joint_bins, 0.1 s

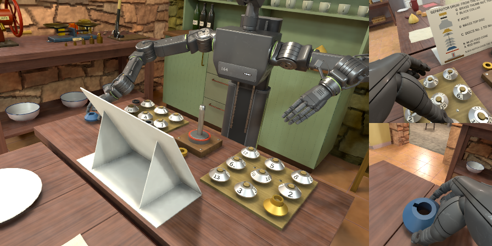R joints 58 63 -79 87 26 -70 143, 580 -481 786, 53 0 -85, -1 -100 0, 42, tips 12 1 105, 13 75 105, 6 37 55, -8 33 51, -17 33 45. L joints 131 87 -123 107 115 -55 15, 472 330 1012, -9 -49 -87, -98 17 0, 81, tips 13 10 103, 18 -89 104, 3 -90 105, -11 -90 102, -24 -88 86. Torso joints 649. Base. Camera 1342 441 1346, -78 -45 -45, -53 84 8

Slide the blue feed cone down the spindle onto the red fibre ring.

129 134 129 139 129 134 119 87 128 128 128 128 128 128 128 128 127 128 128 127 128 128 128 128 128 128 128 128 128 128 255 128 128 128 128 128 128 128 128 128 128 128 128 128 128 128 128 128 128 128
